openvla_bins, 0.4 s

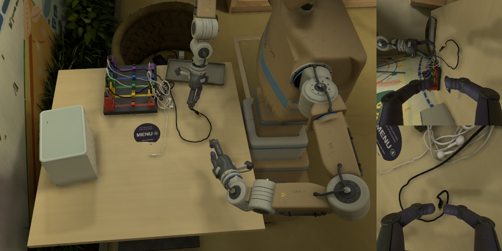R 22 -81 1365, -10 79 61, 36 -54 76, 12, tips 0 -15 131, 0 14 131. L 76 75 1159, -31 -51 80, 11 82 56, 18, tips 0 18 130, 0 -17 131. Base. Camera 1124, 1 -57 -82

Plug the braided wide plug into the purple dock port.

129 138 137 128 128 128 25 128 128 128 128 128 128 128 128 128 128 128 128 37 128 128 128 128 128 128 128 128 128
